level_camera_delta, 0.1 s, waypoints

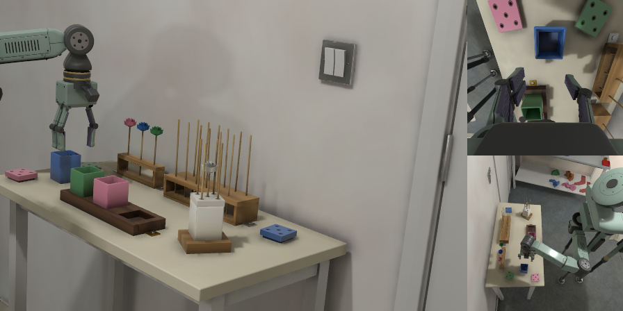R -350 408 1714, 0 100 0, 75 0 66, 74. Base. Camera 520, 2 23 97, 100 -8 0

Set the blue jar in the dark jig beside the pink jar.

R478505534501494500500 B501500500
